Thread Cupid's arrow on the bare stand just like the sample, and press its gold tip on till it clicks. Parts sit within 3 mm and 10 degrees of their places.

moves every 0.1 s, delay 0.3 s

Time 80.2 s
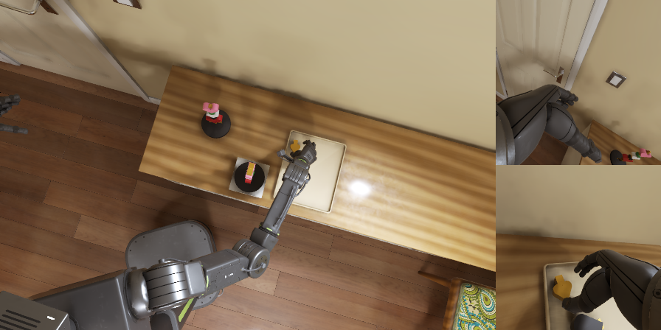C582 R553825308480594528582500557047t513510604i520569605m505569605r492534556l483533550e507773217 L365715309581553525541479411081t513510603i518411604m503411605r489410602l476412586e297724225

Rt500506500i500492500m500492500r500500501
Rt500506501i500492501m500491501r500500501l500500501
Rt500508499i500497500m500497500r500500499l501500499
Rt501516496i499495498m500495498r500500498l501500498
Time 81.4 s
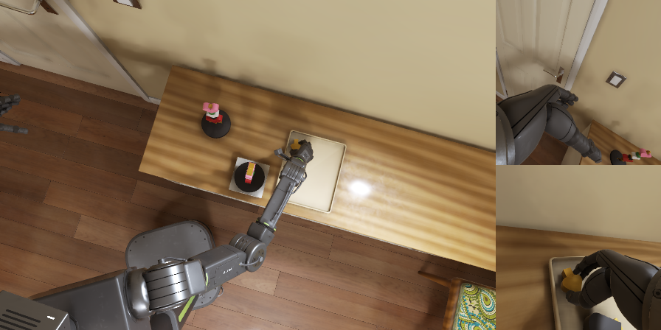C582 R551832310480594528582500557026t513521604i520560605m505560605r492533552l483533547e505774220 L365715309581553525541479411081t513510603i518411604m503411605r489410602l476412586e297724225

R500466500502487489500
R500460502503484487500r500501499l500501499
R501456504503482485500
R501455506503482485500
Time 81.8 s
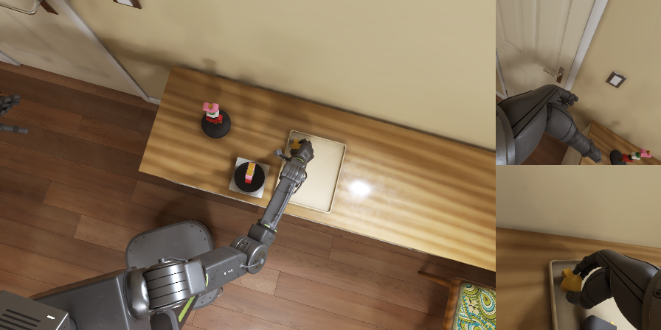C582 R551830310482594528580498560026t513521604i521560605m505560605r492533550l482533545e506774218 L365715309581553525541479411081t513510603i518411604m503411605r489410602l476412586e297724225

R501454508503482484500t502521493r499501499l500501499
R501453510503483484500
R500452512503483484500e523474496
R499451514502483484500
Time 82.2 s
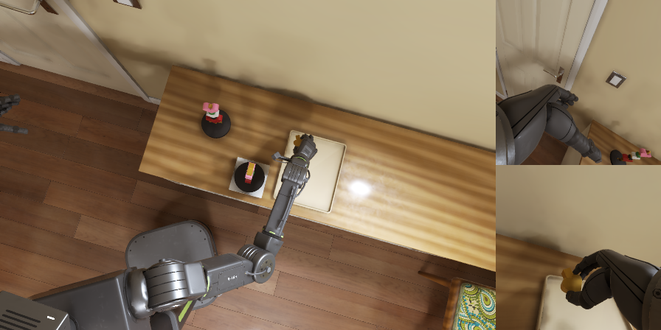C582 R552814312494596529563482575026t513521604i521560605m505560605r492534548l482534544e512769212 L365715309581553525541479411081t513510603i518411604m503411605r489410602l476412586e297724225

R497450516502483484500r500501499l500501500
R495450518501483483500
R492449520501483483500
R488450522500484483500
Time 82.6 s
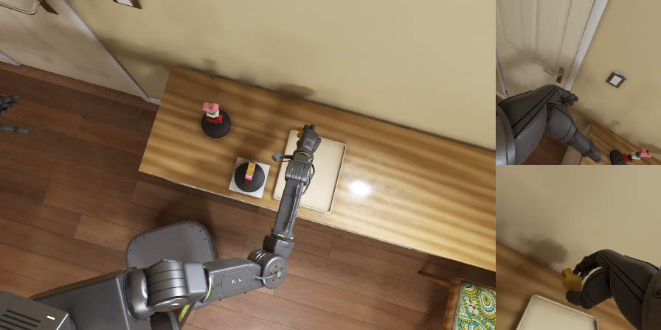C582 R553798316506595532542469585026t513521604i521560605m505560605r491535548l482535543e520761210 L365715309581553525541479411081t513510603i518411604m503411605r489410602l476412586e297724225

R483452522499484483500
R478455522499484483500
R473458521498484483500
R469463520498484483500
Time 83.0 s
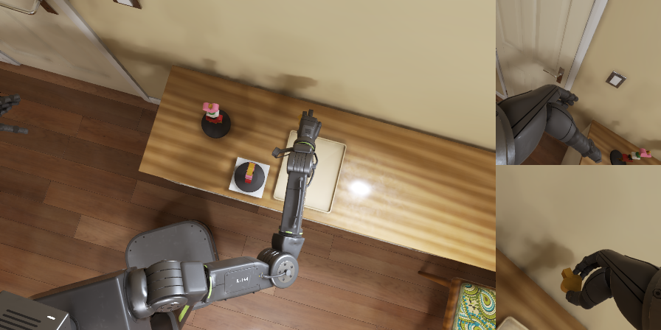C582 R551781323518592535517462591026t513521604i521560605m505560605r491536547l482535543e526751213 L365715309581553525541479411081t513510603i518411604m503411605r489410602l476412586e297724225

R465467518497484483500
R461472515497484483500
R458477512497483483500
R457482509498483483500
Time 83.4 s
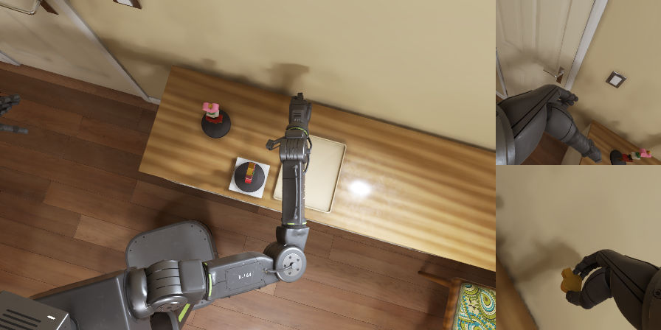C582 R543767331530588537492463593026t513521604i521560605m505560605r491536547l482535543e530742219 L365715309581553525541479411081t513510603i518411604m503411605r489410602l476412586e297724225

R456486507498483483500
R456490504498484484500t503521493i498488497
R457492502498484484500
R457495500499484484500
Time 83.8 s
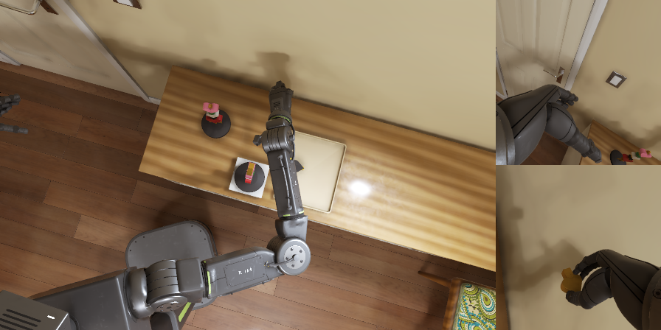C582 R530758337540582541467471590026t513521604i521560605m505560605r491536547l482535543e531734224 L365715309581553525541479411081t513510603i518411604m503411605r489410602l476412586e297724225

R458497498499483483500
R459498497499483483500
R460500496499483483500
R462501495499483483500
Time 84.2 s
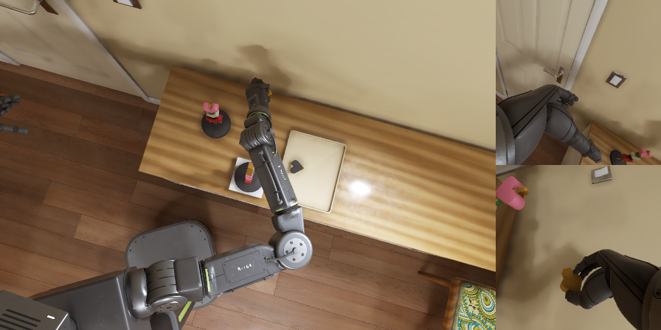C582 R515755338547574548445482582026t514521604i521560605m505560605r491536547l482535543e532728228 L365715309581553525541479411081t513510603i518411604m503411605r489410602l476412586e297724225

R463502494500483483500
R465503493500484483500
R467503493500484483500
R469504492500484483500
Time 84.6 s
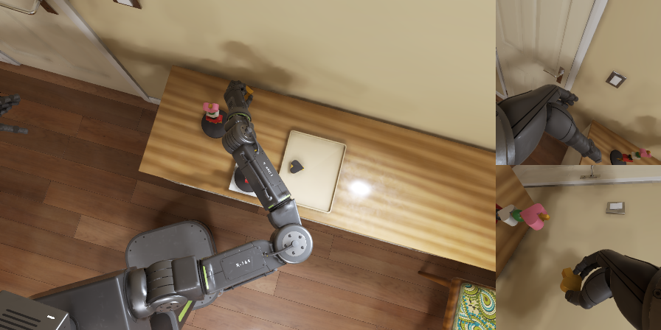C582 R502755338551564558428496569026t514521604i521560605m505560605r491536547l482535543e532722232 L365715309581553525541479411081t513510603i518411604m503411605r489410602l476412586e297724225

R471505492499484483500
R473505492500484483500e495482513
R475505492500483483500e494484512
R477505492500483483500e493487513
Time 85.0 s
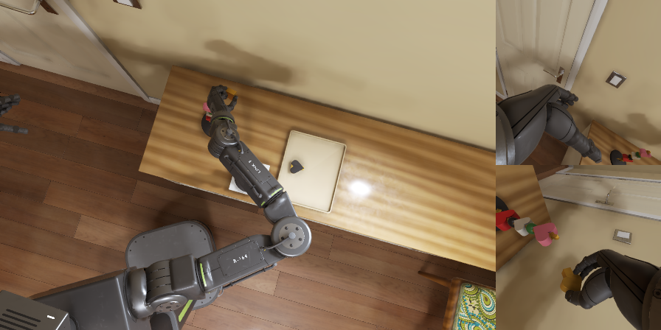C582 R490756336551553568417512554026t514521604i521560605m505560605r491536547l482535543e530715236 L365715309581553525541479411081t513510603i518411604m503411605r489410602l476412586e297724225

R480505493500484483500e495487510
R483506493500484483500
R486506493500484483500
R489506494500484483500
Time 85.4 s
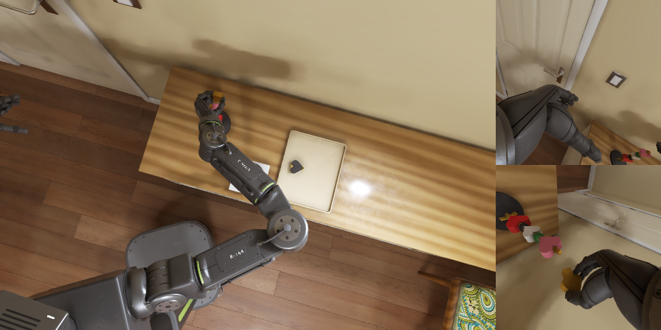C582 R481758334547542578412530537026t514521604i521560605m505560605r491536547l482535543e529710240 L365715309581553525541479411081t513510603i518411604m503411605r489410602l476412586e297724225

R492505495500485483500
R495505496500486484500t500521493
R498504497500488486500
R499503498500491490500
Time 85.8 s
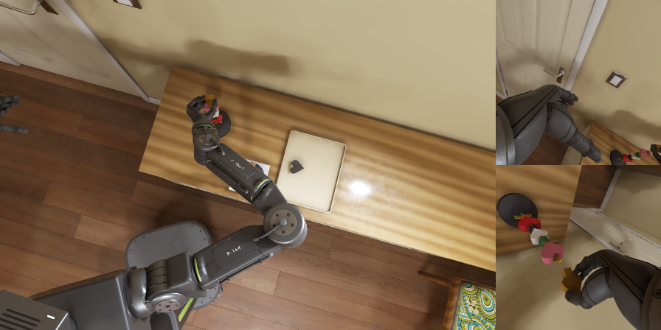C582 R476760333539533586415548520026t514521604i521560605m505560605r491536547l482535543e527707242 L365715309581553525541479411081t513510603i518411604m503411605r489410602l476412586e297724225

R500501498
hold
hold
hold
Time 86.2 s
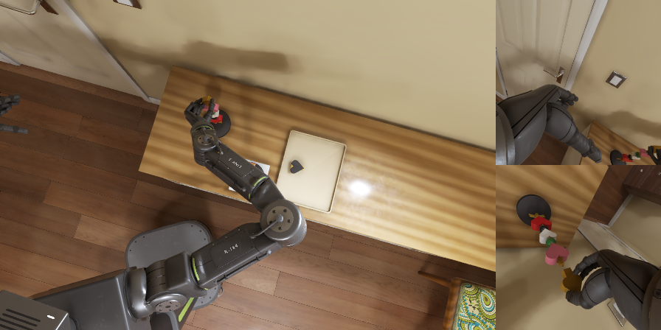C582 R474762332531527591422562508026t513521604i521559605m505560605r491536547l482535543e526703244 L365715309581553525541479411081t513510603i518411604m503411605r489410602l476412586e297724225

hold
R500501498501498500500
R500503497503496500500
R501506497
R501507497
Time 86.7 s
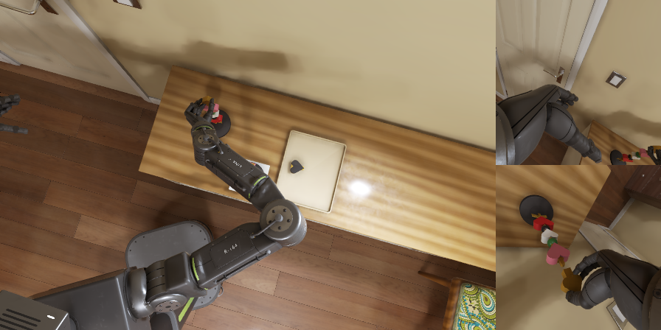C582 R474762332530527592423563507026t513521604i521559605m505560605r491536547l482535543e526703244 L365715309581553525541479411081t513510603i518411604m503411605r489410602l476412586e297724225

R500508498
R499508498
R499508499
R500507499
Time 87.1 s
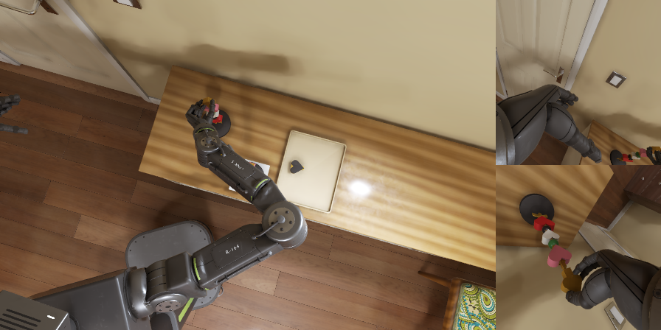C582 R474765332527524593423563506026t513521604i521559605m505560605r491536547l482535543e527706243 L365715309581553525541480411081t513510603i518411604m503411605r489410602l476412586e297724225

R500507498t504522493i498489497
R501507498
R501507499t507524493i498492498m500490497
hold
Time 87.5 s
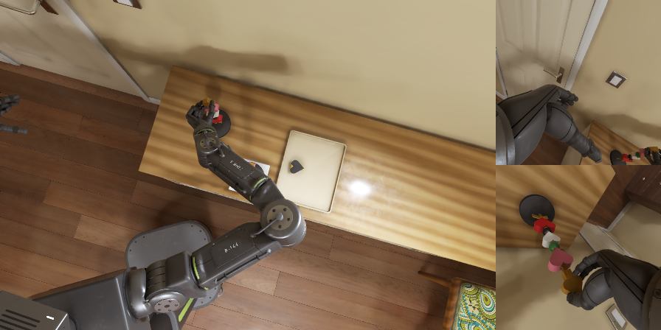C582 R474767332527524593423563506026t510520604i520557605m505560605r491536547l482535543e526706244 L365714309581553525541480411081t513510603i518411604m503411605r489410602l476412586e297724225

R501505499
Rt508525493i499494499m500492498
hold
hold
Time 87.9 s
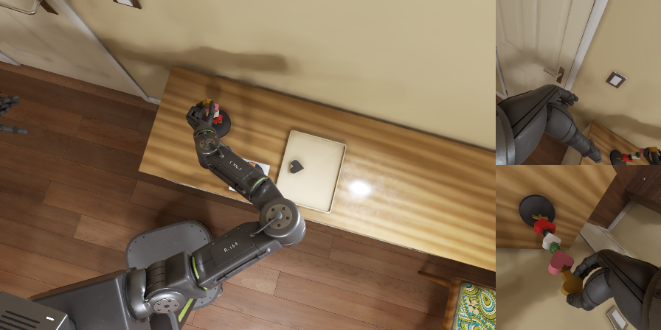C582 R474768332526524594423563506027t510518604i519556604m505558604r491536547l482535543e526706245 L365715309581553525541480411081t513510603i518411604m503411605r489410602l476412586e297724225

R502500500t505514497i500497499m500496499
R502498500499500502500t500501500i500500499m500500499
R502495500497502507500t500499500i500501500m500501500
R501493500495505513500t500499500i500502500m500502500
R501491500494506518500t500499499i500502500m500502500
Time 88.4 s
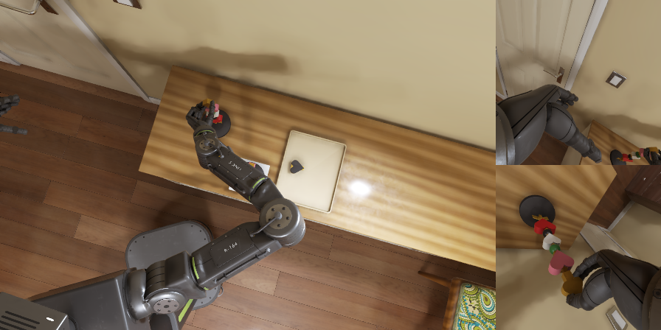C582 R474768332526524594423563506027t510517605i518556605m505558604r491536547l482535543e526707245 L365715308581553525541480411081t513510603i518411604m503411605r489410602l476412586e297724225

R501491500494507519500t500498500i500502500m500503500
R501491500494507520500t501493500i500509500m500508500r500500502l500498502
R500491500494507520500t502489500i500516500m500513501r500499503l500499502
R501492500494507520500t502491500i501516500m500510501r500499506l501498504
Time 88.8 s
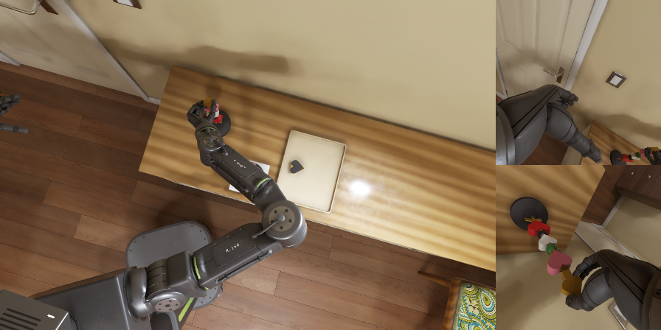C582 R474767332527532591416554506032t510515604i519559605m505560604r491536547l482535543e527707243 L365715309581553525541479411081t513510603i518411604m503411605r489410602l476412586e297724225

R501492500494507520500i501506500r500499505l500500503e504506493
R502492500493506520500r500500503l500500502e503507493
R502491500493506520500t501500500i500497500r500500502l500500501e502506495
R502491500494507519500l500500501e502505495
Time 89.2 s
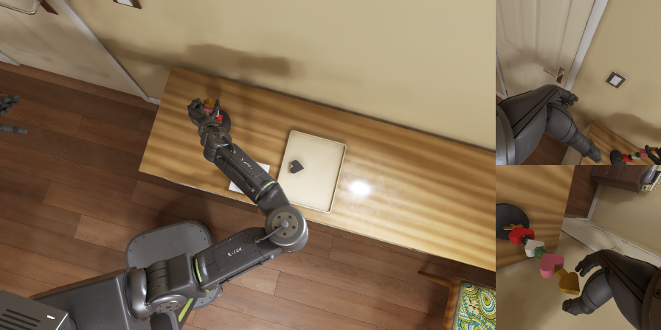C582 R475765333525545586406533510055t511506604i519575605m505572605r491535550l482534545e528708240 L365715309581553525541479411081t513510603i518411604m503411605r489410602l476412586e297724225

R501491499494507519500l500500501e501503494
R502492499494507519500r500500501l501500501e501497496
R501492499494506520500e499488500
R502492499493506520500r500499501l501500501e496479503
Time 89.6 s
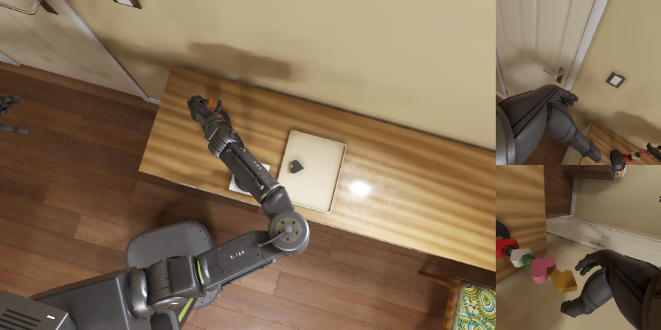C582 R475763333519557580402511516057t512504604i520574605m505573605r491534554l481534548e530711238 L365715309581553525541479411081t513510603i518411604m503411605r489410602l476412586e297724225

R502492499494506519500t500503500i500496500m500497500l500499501e498482502 Le500500501
R502495499496505513500t500509500i500491500m500491500e498489501
Rt500512500i500487500m500488500e499497501
Rt500512500i500488500m500488500
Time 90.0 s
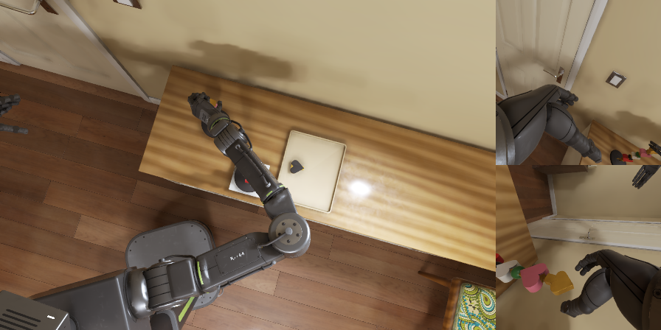C582 R475761333510567573403489524057t513505604i520574605m505573605r492534555l482533549e530708237 L365715309581553525541479411081t513510603i518411604m503411605r489410602l476412586e297724225

Rt500510500i500488500m500487500
Rt500510500i500496500m500494500
Rt500505500i500495500m500494499
Rt500504500
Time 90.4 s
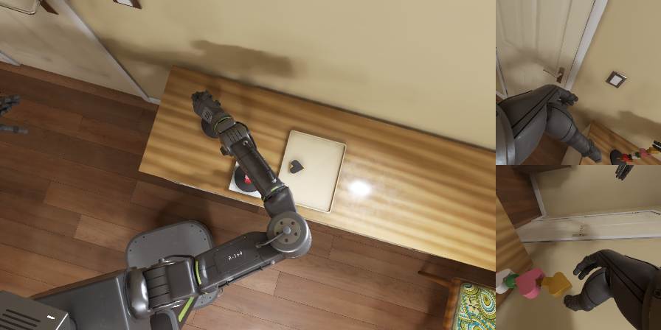C582 R475760334506571571406479528033t513516605i520561605m505562606r492533556l482533550e529705237 L365715309581553525541479411081t513510603i518411604m503411605r489410602l476412586e297724225

Rt500501500i500499500m500498500
Rt501509498i499496499m500495499r500501499
Rt500502499i500499500m500499500r500501500
R500499497t500509497i500495499m500496498r500500499l501500499
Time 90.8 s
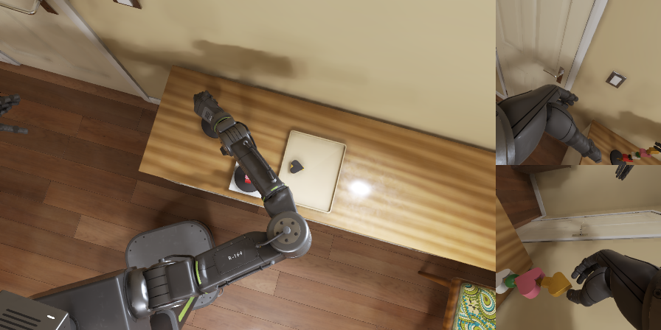C582 R475760334506571571406479528017t513524605i520554605m505553605r492533556l482533550e529705237 L365715309581553525541479411081t513510603i518411604m503411605r489410602l476412586e297724225

Rt499497501i501501501m500502501r500500501l501500500
hold
R500499497m500503501l500500501
hold
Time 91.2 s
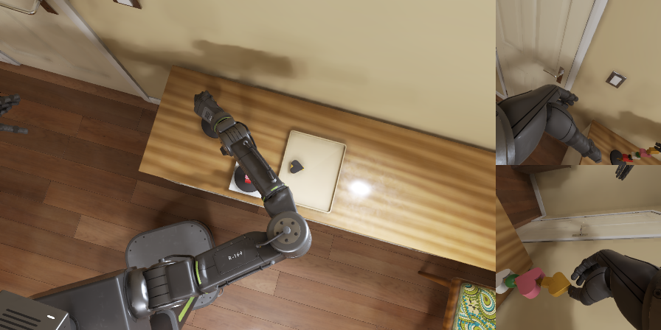C582 R475760334506571571406479528008t513530603i520551605m505550604r492534555l482533549e529705237 L365715309581553525541479411081t513510603i518411604m503411605r489410602l476412586e297724225

hold
Rr500500499
R500501498
R500504498
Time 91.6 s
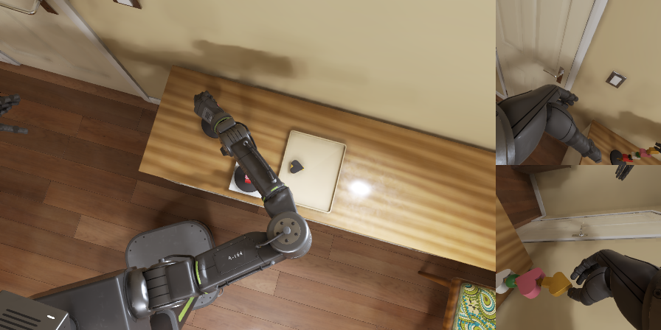C582 R476760333506571571406479528013t512526604i520552606m505552605r492534556l482533550e529705237 L365715309581553525541479411081t513510603i518411604m503411605r489410602l476412586e297724225

R500507498
R500509498500501500500e498494507
R500509497e495487510
R500509497e492482512
R499510497t502501500i499498499e493487511
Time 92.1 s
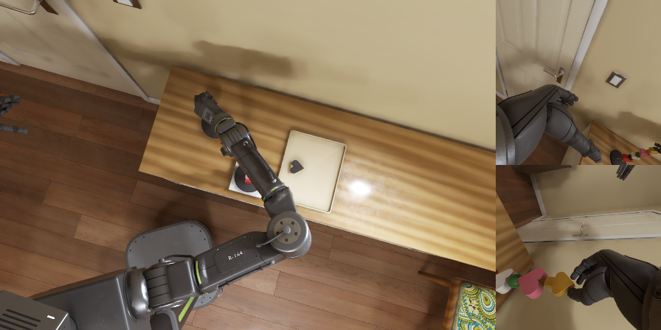C582 R476762333506571570406479528013t512526605i520552606m505552605r492534555l482533550e529706237 L365715309581553525541479411081t513510603i518411604m503411605r489410602l476412586e297724225

R500511498t504501500e495495509
R501512499e497500506
R501513499t507502500i500495499e498502505
R501514499t509502501e498503505
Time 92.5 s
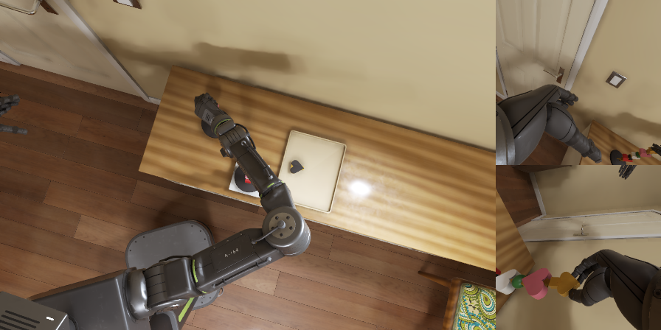C582 R475764333506570571407479529016t509526604i520555606m505552605r492534555l482533550e527701240 L365714308581553525541480411081t513510603i518411604m503411605r489410602l476412586e297724225

R502514498t509503500i500496498e499504504
R503514499t508509498i500494498m500495498r500500499l500500499e499506504
Rt508515496i499491498m500493497r500500497l500500498e500504502
R502509499t509521494i499487497m500490496l501500498e500502501
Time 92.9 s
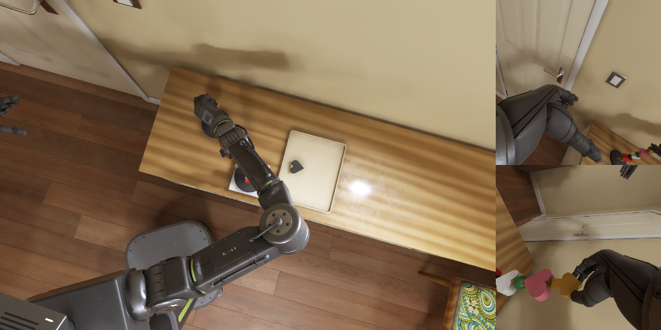C582 R475765333506570571407479529017t505525604i520556606m505554606r492534555l482533550e526700242 L365714308581553525541480411081t513510603i518411604m503411605r489410602l476412586e297724225

Rt511529488i498482494m499485493l501500498e499504503
Rt511530487i498482494m499484493r500500498l501501498e500503501
Rt511528488m499485493r500500498e500503501
Rt512526490i499483495m500486494r500500498l500500498e500502501
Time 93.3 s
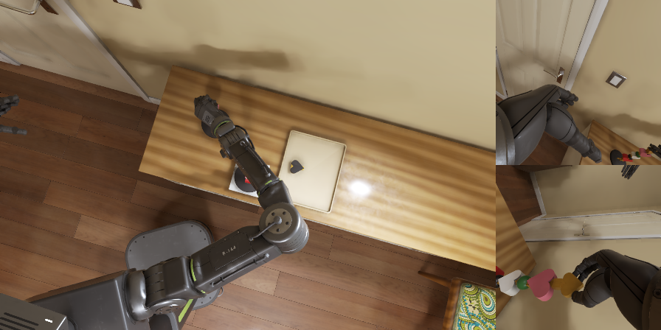C582 R475767333506570571407479529017t504526603i520557606m505554605r492534553l482533548e526700242 L365714308581553525541480411081t513510603i518411604m503411605r489410602l476412586e297724225

Rr500500498l500500498e500502501
R503508499t512525490i498484495m501487494r500500498e499501502
R503503499t511521493i498486496m500489495r500500498l500501498e499498501
R503498499t509515496i499490498m500492497e497492502
R502493499t503505499i500496499m500497499r500500501l500500501e497486500
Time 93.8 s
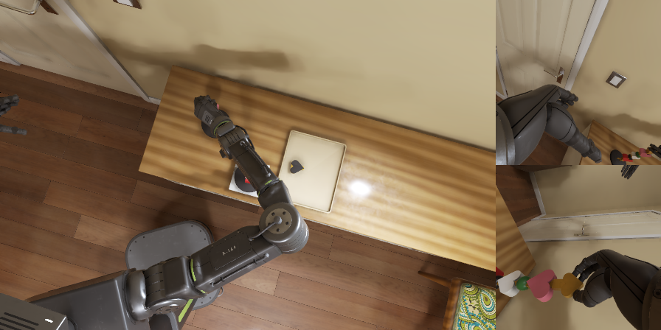C582 R475767333506570571407478529014t503528603i520556605m505553605r492534550l482533545e526701242 L365714308581553525541480411081t513510603i518411604m503411605r489410602l476412586e297724225

R502488498t499499500i501500500m499500500e496484500
R501483496t498498500i500501500m499502500e494479500
R500478491t498496500i500503500m500503500e495475495
R498474482t502492501i500506500m500506500r500500502l500500501e495471489
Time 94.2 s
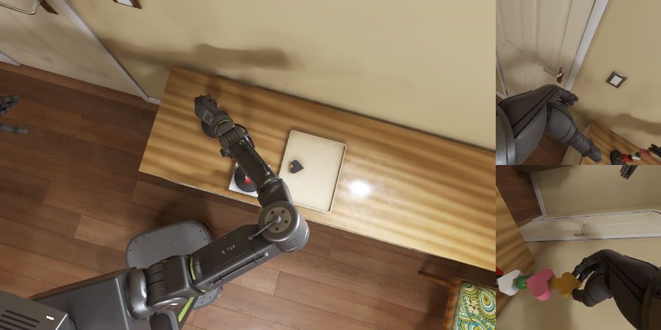C582 R475766333506571570407479529013t505529603i520556606m505553605r492534549l482534545e525698242 L365715309581553525541479411081t513510603i518411604m503411605r489410602l476412586e297724225

R496471472500499500500t506487501i500510500m501511500r500500503l500499503e494464482
R495470459t507483501i500514500m501515500r500500503e492456473
R495471449500500500500t506487501i499509500r500500503l501500503e490454466
R495476445i499503500
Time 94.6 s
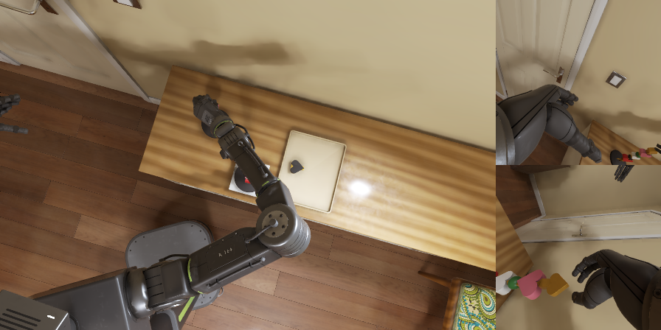C582 R475758330506571571407479529024t505523603i521561606m504558605r492534551l482533546e524690240 L365715309581553525541479411081t513510603i518411604m503411605r489410602l476412586e297724225

R495481448r500500502
R496487457l500500501
R496491468t501500500
R497495480
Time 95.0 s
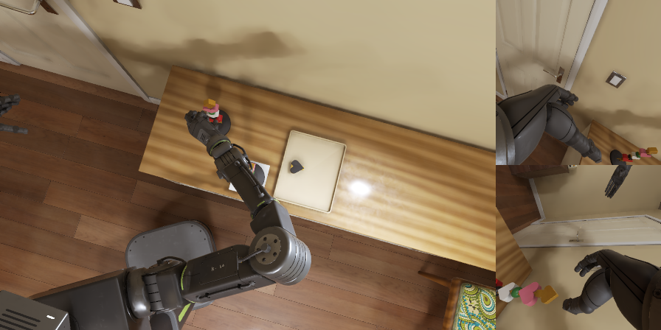C582 R474749314506570571407479529050t511508605i520571606m505571605r492534554l482533549e521674229 L365714309581553525541479411081t513510603i518411604m503411605r489410602l476412586e297724225

hold
hold
hold
hold
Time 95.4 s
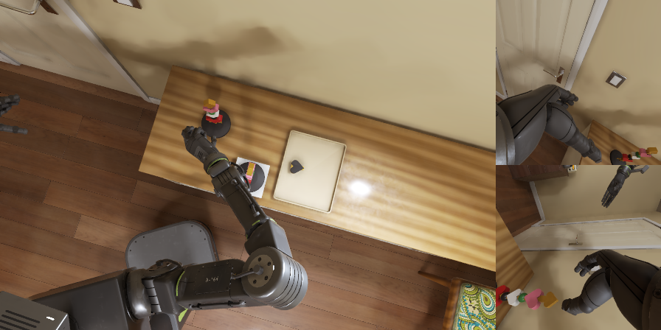C582 R473746303506570571407479529051t512508605i520571606m505571605r492534555l482533550e518667221 L365715309581553525541479411081t513510603i518411604m503411605r489410602l476412586e297724225

hold
hold
R500500499
hold
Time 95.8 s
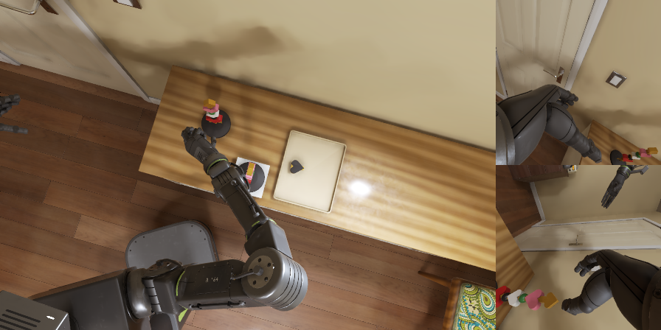C582 R473746303506571570407479529051t512508605i520571606m505571605r492534555l482533550e518666220 L365715309581553525541479411081t513510603i518411604m503411605r489410602l476412586e297724225

hold
hold
hold
hold
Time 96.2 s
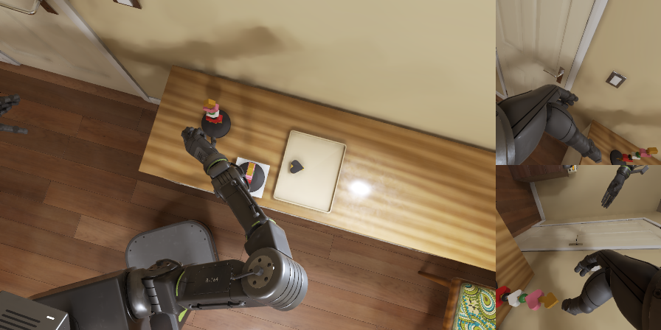C582 R473746303506571570407479529051t512508605i520571606m505571605r492534555l482533550e518666220 L365715309581553525541479411081t513510603i518411604m503411605r489410602l476412586e297724225

done
